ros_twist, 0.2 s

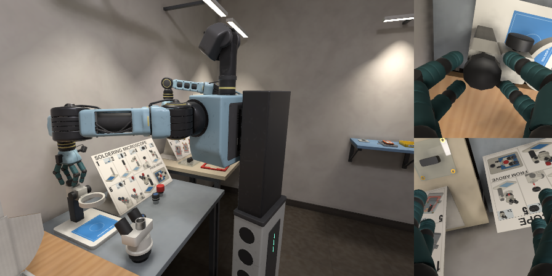R 564 -159 376, 0 0 -100, 0 100 0, 112, tips 19 -66 131, 19 66 131, -19 66 131, -19 -66 131. L 548 381 195, 1 0 -100, -90 -43 -1, 40, tips 19 28 131, 19 -28 131, -19 -28 131, -19 28 131. Base. Camera -373 651 559, 61 -76 -22, -78 -63 1

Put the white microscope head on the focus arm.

right_twist: {linear: {x: 0.000, y: 0.000, z: 0.000}, angular: {x: 0.00, y: 0.00, z: 0.00}}
right_gripper: {position: 0.112}
right_thumb: {thumb_x: 0.000, thumb_y: 0.000, thumb_z: 0.000}
right_index: {index_x: 0.000, index_y: 0.000, index_z: 0.000}
right_middle: {middle_x: 0.000, middle_y: 0.000, middle_z: 0.000}
right_ring: {ring_x: 0.000, ring_y: 0.000, ring_z: 0.000}
left_twist: {linear: {x: -0.084, y: 0.028, z: 0.095}, angular: {x: 0.00, y: 0.00, z: 0.00}}
left_gripper: {position: 0.041}
left_thumb: {thumb_x: 0.000, thumb_y: 0.000, thumb_z: 0.000}
left_index: {index_x: 0.000, index_y: 0.000, index_z: 0.000}
left_middle: {middle_x: 0.000, middle_y: 0.000, middle_z: 0.000}
left_ring: {ring_x: 0.000, ring_y: 0.000, ring_z: 0.000}
cmd_vel: {linear: {x: 0.000, y: 0.000}, angular: {z: 0.00}}
